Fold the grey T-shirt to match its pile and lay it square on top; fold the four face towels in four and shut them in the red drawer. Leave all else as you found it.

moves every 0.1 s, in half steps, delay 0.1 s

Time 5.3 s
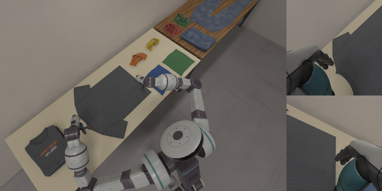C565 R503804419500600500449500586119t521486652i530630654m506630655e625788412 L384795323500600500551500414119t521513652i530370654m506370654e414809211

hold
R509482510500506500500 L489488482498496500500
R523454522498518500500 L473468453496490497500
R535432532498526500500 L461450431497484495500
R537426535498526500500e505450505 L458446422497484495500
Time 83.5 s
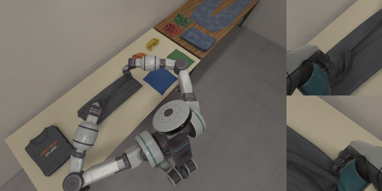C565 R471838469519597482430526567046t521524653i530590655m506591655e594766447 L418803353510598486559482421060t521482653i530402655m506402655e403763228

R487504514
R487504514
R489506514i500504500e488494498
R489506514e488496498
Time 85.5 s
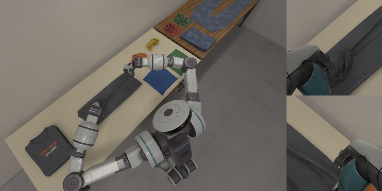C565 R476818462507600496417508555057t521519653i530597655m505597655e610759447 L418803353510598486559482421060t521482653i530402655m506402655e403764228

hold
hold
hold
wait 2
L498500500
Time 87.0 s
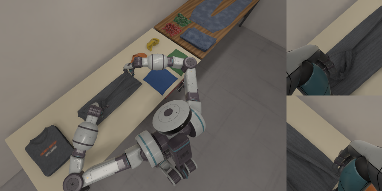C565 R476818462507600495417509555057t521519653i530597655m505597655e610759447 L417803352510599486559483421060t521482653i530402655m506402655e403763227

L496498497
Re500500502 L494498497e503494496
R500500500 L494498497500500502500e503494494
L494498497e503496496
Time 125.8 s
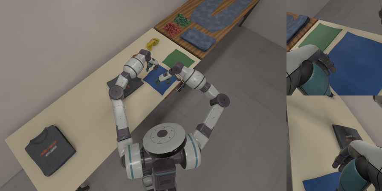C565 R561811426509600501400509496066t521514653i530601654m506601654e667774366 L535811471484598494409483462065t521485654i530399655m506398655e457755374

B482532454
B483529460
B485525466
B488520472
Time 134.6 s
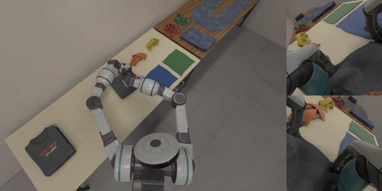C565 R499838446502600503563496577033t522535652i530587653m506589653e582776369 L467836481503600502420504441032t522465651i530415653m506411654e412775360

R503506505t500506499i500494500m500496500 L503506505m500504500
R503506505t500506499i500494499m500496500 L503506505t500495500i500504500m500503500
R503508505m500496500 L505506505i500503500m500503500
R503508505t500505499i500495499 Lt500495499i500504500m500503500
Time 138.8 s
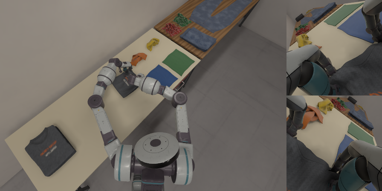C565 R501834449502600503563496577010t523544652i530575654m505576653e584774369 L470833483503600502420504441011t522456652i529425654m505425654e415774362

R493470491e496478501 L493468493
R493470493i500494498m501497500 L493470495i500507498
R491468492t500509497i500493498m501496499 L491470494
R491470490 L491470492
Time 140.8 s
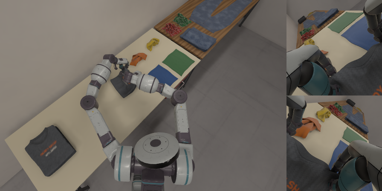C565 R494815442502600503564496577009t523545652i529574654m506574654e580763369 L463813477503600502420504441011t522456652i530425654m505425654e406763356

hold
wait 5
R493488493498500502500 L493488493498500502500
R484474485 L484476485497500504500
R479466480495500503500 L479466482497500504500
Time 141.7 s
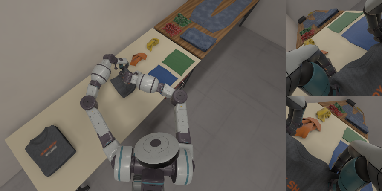C565 R494814441502600502564497577009t523545652i529574654m506574654e580763369 L462812476503600502420503441011t522456652i530425654m505425654e406763356

R477466478e486468498 L479464480497500504500
R479468480495500503500e491452494 L481466481497500504500
R481468483e489452494 L481470483497500506500
R483468483495500503500e489456494 L479468482495500505500
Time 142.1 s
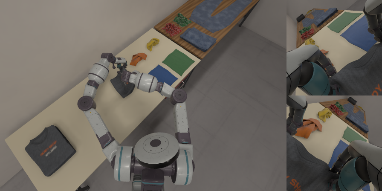C565 R489807437500600500564500577009t523545652i529574654m506574654e577756369 L458805473500600500420500440011t522456652i530425654m505425654e403759353

R481468483495500503500 L481468483i500507498
R481466483495500503500e487462494 L479468482497500504500
R479468482495500503500 L481466483497500504500
R479466482495500503500 L479466482495500505500
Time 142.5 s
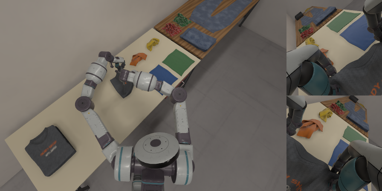C565 R485801434498600497564504577009t523545652i529574654m506574654e575749367 L453799469497600498420497440011t522456652i530426654m505425654e400756351

R481470481495500503500e491472492 L479470482
R481470483495500503500e488458490 L480468485497500504500t501490497
R481468483495500503500e490458488 L482470485497500504500i500507498
R486480487e491482494 L490480488
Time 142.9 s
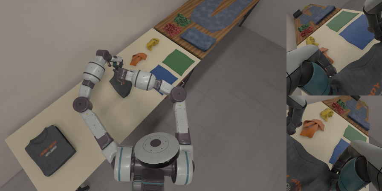C565 R481795430495600494563507577009t523545652i529574654m506574654e572742366 L449793465495600496420493441011t522456652i530426654m505425654e398752349

L495494495498500502500
hold
R502500502
hold
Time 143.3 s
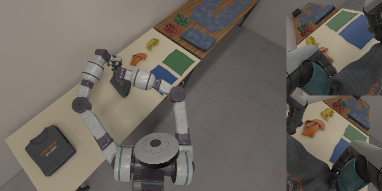C565 R479792428495600493563509577009t523545652i529574654m506574654e571740365 L447790464493600495420492441011t522456652i530426654m505425654e398751348

hold
hold
hold
hold
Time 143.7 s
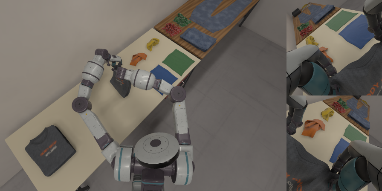C565 R479792428495600493563509577009t523545652i529574654m506574654e571740365 L447790464493600495420491441011t522456652i530426654m505425654e398751348

hold
R498498498 L498496498
R489486490500500502500 L491486492500500502500
R479474482497498504500 L482476487497500504500e495478491
R473466477 L478468484497498504500
R475466478498500502500e482468489 L479466482497498504500m501503499
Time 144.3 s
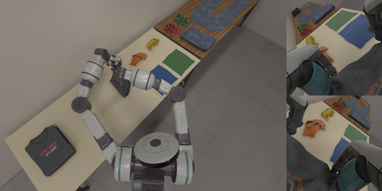C565 R477790427493599492563510577009t523545652i529574654m506574654e570739365 L446788463492600494420490441011t522456652i530426654m505425654e397750347

R477466478495500503500i500492498e482456485 L479466480497500504500
R479462480495498503500e486460486 L481466479495500503500
R485460481495498503500e491474490 L483462479495498505500
R491462482495498503500t500512496m500496498e497482493 L486462477
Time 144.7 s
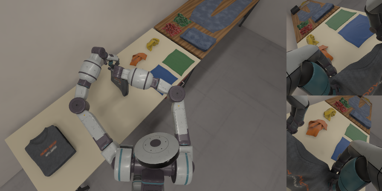C565 R472783422492599490562513577009t523545653i529574654m506574654e566732362 L441781459490599492421487440010t522456652i530426654m506425654e395746345

R496460485495498505500 L487460480497498506500
R502460488495496505500 L489460480497496506500
R508460491495490503500m500496499 L493462479495490503500
R513462492496486501500e520468489 L498462477496486501500
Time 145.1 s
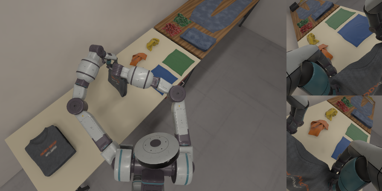C565 R471775419489599487560517578008t523545652i529574654m506574654e567728361 L438773454486599490422483439010t522456652i530426654m506425654e394742342

R517462493498484502500e525454484 L500462476498484502500
R521460493498484502500e531460485 L500462474497484504500
R525464496498484502500i500491497e534478491 L505464472497484504500
R525470498498484502500 L508468475498484502500
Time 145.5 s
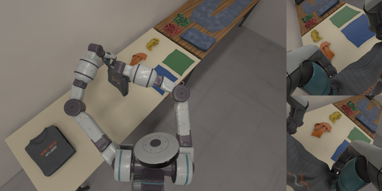C565 R474767418490598484552519583008t523545652i529574654m506573654e572721359 L438766449486598487430481432010t522456652i530426654m506425654e392738339

R526476500498484502500 L510476477498484502500
R525478498498484502500 L512480478500484502500
R527480498500484502500 L514480478500484500500
R529482499500484502500 L516480476500484500500
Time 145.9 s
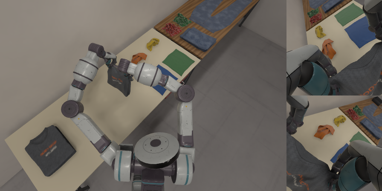C565 R479762417491598481542521588008t523545652i529574654m506573654e578720358 L440760444487598484438479424010t522456652i530426654m506425654e389735335

R531484499500484500500 L518484477498484500500
R530486501500484500500 L520486479500484500500e491506492
R532486501500484500500 L518488479500484500500
R534488502500484500500e539496494 L520488477500484500500
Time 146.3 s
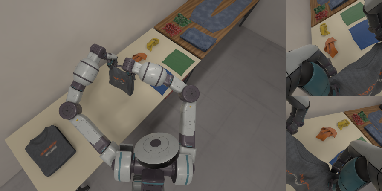C565 R486758417493598481531520593008t524545652i529574654m506573654e586719358 L444757439489598483447479418010t521456652i530426654m506425654e387734333

R534488502500484500500e539496494 L522486475500484500500e495502493
R534488502500484502500e537500494 L522488475500484500500e492512499
R534492502498484502500 L522494477498484500500
R534494504498484500500 L522494479498484500500
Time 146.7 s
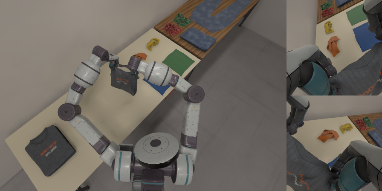C565 R492756417495598480521520596008t524545652i529574654m506573654e594719357 L448754434491598482457480412010t521456652i530426654m506425654e386736332

R534494504500484500500 L524494478500484500500
R532492501500482500500e534520502 L524492476500484500500
R532492501500482500500e534522502 L525492474500484500500e498502500
R532496503500484500500 L526494476500484500500e501510506
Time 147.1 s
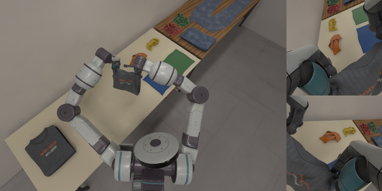C565 R499754418498598479509521597008t524545652i529574654m506573654e601721356 L453753430493598481467480408010t521456652i530426654m506425654e385735330

R534496506500484500500 L528496478500484500500e501510506
R534498504500484500500 L530496477498484500500e504498503
R534496502500484500500 L530496477498484500500
R532498501500486502500 L530498477500484500500
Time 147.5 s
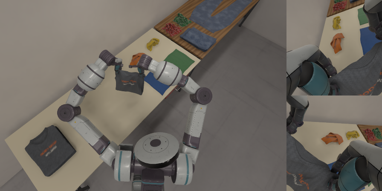C565 R506754419501598479498521598008t524545652i529574654m506573654e608724356 L458752425496598480478480405010t521456652i530426654m506425654e385736331

R520498501500490502500 L519498485
R508500501498496500500
hold
hold
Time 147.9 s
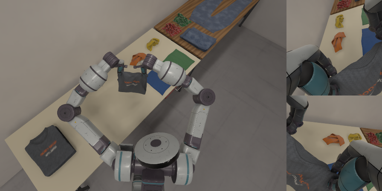C565 R511753419502598479491521597008t524545652i529574654m506573654e612726355 L463752421497598480485480403010t521456652i530426654m506425654e385735331

hold
hold
L504498499
R502500500
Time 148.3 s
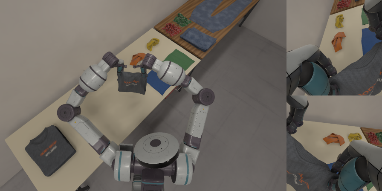C565 R510753419502598479491521597008t524545652i529574654m506573654e612726355 L463752422497598480485480403010t521456652i530426654m506425654e385735331

L502500500
hold
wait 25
B499501504
B496504512
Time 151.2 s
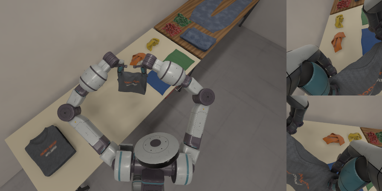C565 R511753419502598479491521597008t524545652i529574654m506573654e612726355 L463752422497598480485480403010t521456652i530426654m506425654e385735331

L498500500500498500500 B492509523
L492498497 B488513534
B484517545
B480520555
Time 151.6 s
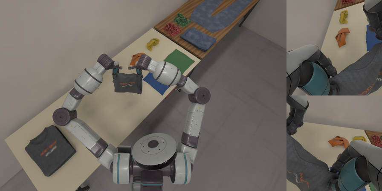C565 R498754416503598479485521597008t524545652i529574654m506573654e602726358 L450752416498598479491479403010t521456652i530426654m506425654e377735321

B477523563
B474526570
R499498496502500500500 B472528576
R499498496 B470529581
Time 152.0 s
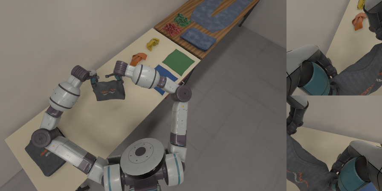C565 R456754399507598480469521593008t524545652i529574654m506573654e569726361 L409752391502598479508479403010t520456652i530426654m506425654e354735285

B469529584
B469530585
B469530584
B470529582
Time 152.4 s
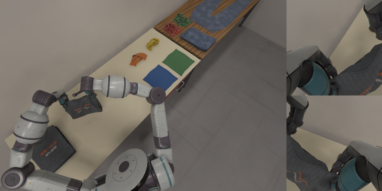C565 R405754366511598482448521583008t524545652i529574654m506573654e524726355 L361752347507598481531479407010t520456652i530426654m506425654e333735231

B471528578
B473526573
B476524567
B479521560
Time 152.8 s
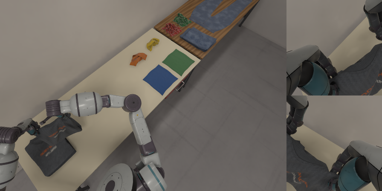C565 R365753324515598485431521569008t524545652i529574654m506573654e484726341 L327752296511598483551480416010t520456652i530426654m506425654e325735177

B482519551
B486515540
B490511529
B494507518
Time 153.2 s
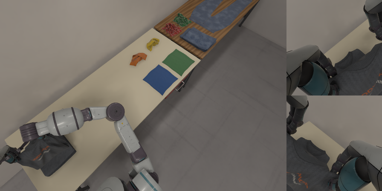C565 R345753292517598488421521558008t524545652i529574654m506573654e460726326 L311752258514598485563480425010t520456652i530426654m506425654e327735140

B497503508
hold
hold
hold
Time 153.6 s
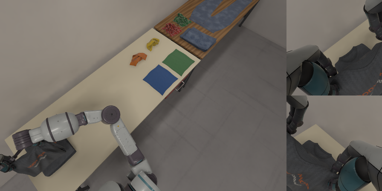C565 R341753285517598489419521555007t524545652i529574654m506573654e455726322 L308752250514598485565480427010t520456652i530426654m506425654e328735133

hold
hold
hold
hold
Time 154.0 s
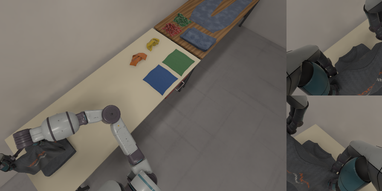C565 R341753285517598488419521555007t524545652i529574654m506573654e455726323 L308752250514598485565479427010t520456652i530426654m506425654e328735133

hold
hold
hold
hold
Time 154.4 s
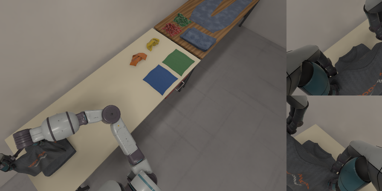C565 R341753285517598488419521555007t524545652i529574654m506573654e455726323 L308752250514598485565479427010t520456652i530426654m506425654e328735133

hold
hold
hold
hold
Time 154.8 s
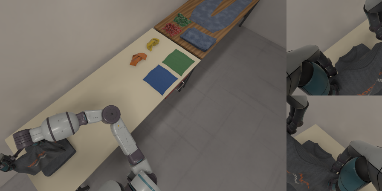C565 R341753285517598488419521555007t524545652i529574654m506573654e455726323 L308752250514598485565479427010t520456652i530426654m506425654e328735133

hold
hold
hold
hold
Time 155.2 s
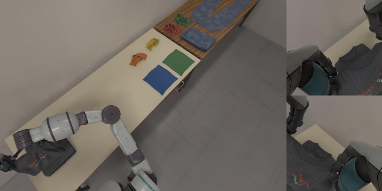C565 R341753285517598488419521555007t524545652i529574654m506573654e455726323 L308752250514598485565479427010t520456652i530426654m506425654e328735133

hold
R502502498 L502502498
R509508495 L509508495
R515516492 L517516493
R519520493 L522522491
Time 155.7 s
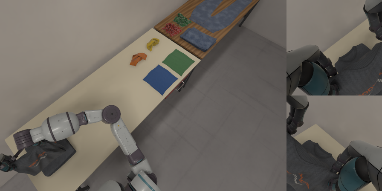C565 R342754285517598488419521555007t524545652i529574654m506573654e455726323 L309753250514598485565480427010t520456652i530426654m506425654e328735132

R521522493 L522524491
R519524493 L517526493
R515528492 L515528492
R511530494 L513530494
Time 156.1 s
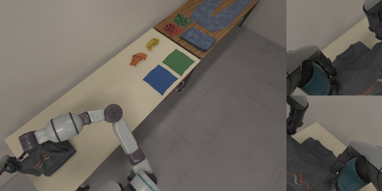C565 R346759283517598488419520555007t524545652i529574654m506573654e458729326 L313757248513598485565480427010t520456652i530426654m506425654e328738129

R509530495 L511530494
R509530495500498498500 L509530495
R507532497e507508507 L505532497e502504490
R502532498 L502532498e499508492
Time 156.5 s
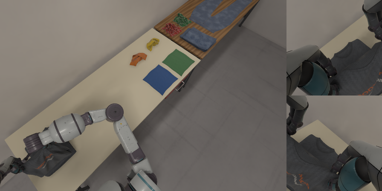C565 R348765282517598488419521555007t524545652i529574654m506573654e459732328 L315764247514598485565480427010t520456652i530426654m506425654e328741127

R500530502500500502500 L500530500e499510494
R492524509 L490526509
R483520517502500502500 L483518515502500502500
R476512520 L478512521
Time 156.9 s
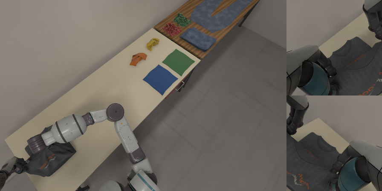C565 R348771282517598489419520555007t524545652i529574654m506573654e460735329 L315770247514598485565480427010t520456652i530426654m506425654e327742126

R476512520502500502500 L478512521502500502500
R478510521 L476512520502500502500
R478510521502500502500 L477510518504500503500
R479514519502500502500 L479512519
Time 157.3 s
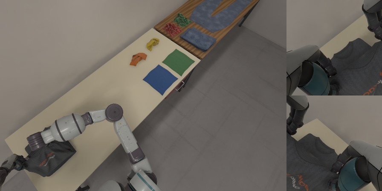C565 R343774287516598490419519555007t524545652i529574654m506573654e458737329 L310773252512598486565481427010t520456652i530426654m506425654e326743129

R479516517501500504500 L479514519504500503500
R479518519501500504500 L479518519e498500510
R481516519501500504500e498502500 L481518517502498502500
R481518517502500502500e498504500 L481518517504498503500
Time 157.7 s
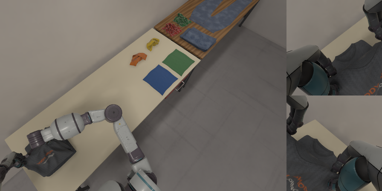C565 R338777290514599491418517555007t524545652i529574654m506573654e457739329 L306776256511599488565483426010t520456652i530426654m506425654e326745131

R481518517504500503500 L481520515504500503500
R481520517504500503500 L479520515
R481520517501500504500 L479520517502500502500
R481522517501500504500 L481520517503500505500
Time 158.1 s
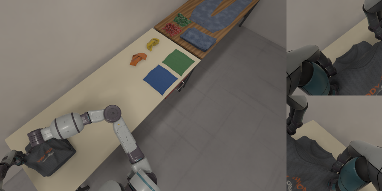C565 R334781294512599492418514556007t524545652i529574654m506573654e455740328 L302779259510599489566485426010t520456652i530426654m506425654e325746133

R483520515 L485520516
R490512509 L490512509
R495504503
Li499507498
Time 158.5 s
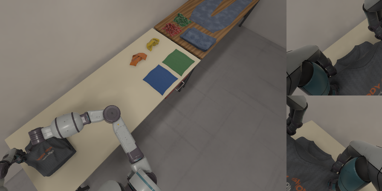C565 R331785297511599493418513556007t524545652i529574654m506573654e454743328 L298783262508599490566487426010t520456652i530426654m506425654e325747135

hold
L500500500m500504499
hold
L498502500
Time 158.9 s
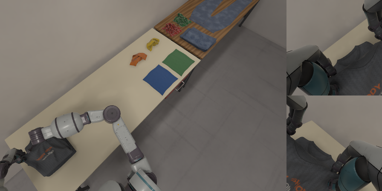C565 R331784297510599493418513556007t524545652i529574654m506573654e454743328 L299783262508599491566488426010t520456652i529427654m506425654e325747135

R498500498 L498502500t502490498
hold
hold
Lt503489497i500508498m500505498
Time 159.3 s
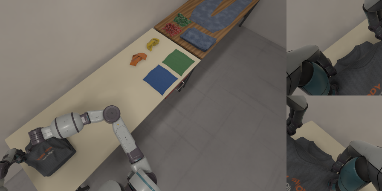C565 R331785297510599493418513556007t524545652i529574654m506573654e454743328 L298784262508599491566488426009t520456652i529427654m506425654e325748135

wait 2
R495508505502500502500 L493508503502500500500i500509497
R488516510 L488516508t503488497
R486524514502500502500 L484522511502500502500
R486524512502500502500 L486522514502500502500
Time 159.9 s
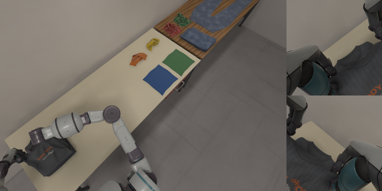C565 R330786298509599494418511556007t524545652i529574654m506573654e454744328 L297785263508599491566488426009t520455652i530427654m506426654e324749135

R488522512502500502500 L486522512504498503500m500505498
R486518510501500504500e496504499 L486520510m500506498
R486520510 L487520508502500502500
R488522510502500502500 L488522510502500502500
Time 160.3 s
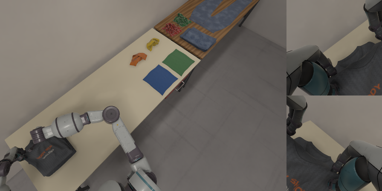C565 R327791300508600495418510556007t524545652i529574654m506573654e453747328 L294790265507600493567490426008t520455653i530427654m506426654e324751137

R488526512502500502500 L488524510504500503500i499509497
R488524512503500505500 L488522510504500503500
R488522510 L488522508504500503500
R490522509503500505500 L490522509503500505500
